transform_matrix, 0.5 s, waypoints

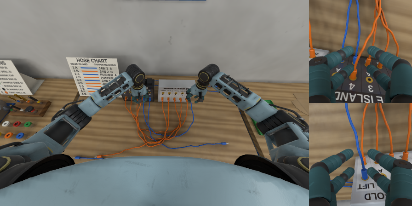R 480 -247 1018, 2 0 -100, 14 99 0, 22, tips 19 -19 131, 19 19 131, -19 19 131, -19 -19 131. L 477 88 1017, 2 1 -100, -15 99 0, 22, tips 19 19 131, 19 -19 131, -19 -20 131, -19 19 131. Base. Head 0 60. Camera 122 -1 1576, 50 0 -86, 0 -100 0
right matrix: -0.990 0.137 0.020 0.480 0.137 0.991 -0.001 -0.247 -0.020 0.002 -1.000 1.018; gripper: 0.022; thumb: 0.019 -0.019 0.131; index: 0.019 0.019 0.131; middle: -0.019 0.019 0.131; ring: -0.019 -0.019 0.131
left matrix: -0.988 -0.154 0.021 0.477 -0.153 0.988 0.006 0.088 -0.021 0.003 -1.000 1.017; gripper: 0.022; thumb: 0.019 0.019 0.131; index: 0.019 -0.019 0.131; middle: -0.019 -0.020 0.131; ring: -0.019 0.019 0.131
base: 0.000 0.000 0.000
head: 0.002 1.039

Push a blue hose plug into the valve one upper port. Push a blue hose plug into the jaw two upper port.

right matrix: -0.747 0.665 0.000 0.346 0.665 0.747 0.000 -0.254 0.000 0.000 -1.000 1.009; index: 0.019 0.020 0.131; ring: -0.019 -0.020 0.131
left matrix: -0.697 -0.717 0.000 0.337 -0.717 0.697 0.003 0.217 -0.002 0.003 -1.000 1.000; index: 0.019 -0.020 0.131; middle: -0.019 -0.019 0.131
